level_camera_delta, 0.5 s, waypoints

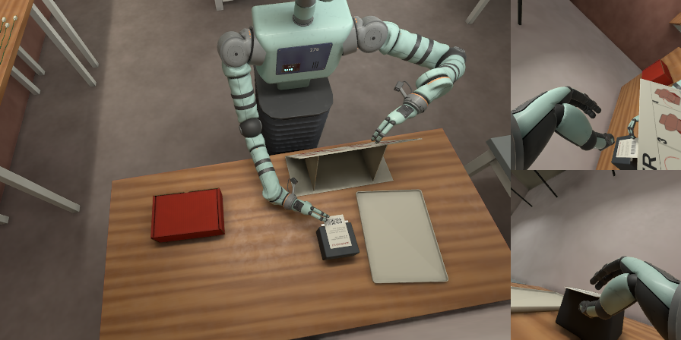R 213 974 276, 88 41 -26, 19 -79 -59, 31, tips 13 17 104, 18 61 105, 4 61 105. L 351 712 447, -37 87 -33, 65 50 58, 39, tips 13 -13 105, 17 -65 106, 3 -65 105. Base. Camera 1053, -4 90 43, 100 4 0

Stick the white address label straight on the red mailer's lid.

R526498482500500500497t500503500i500498500m500498500 L500500500500500500499t500500500i500500500m500501500 B500500500
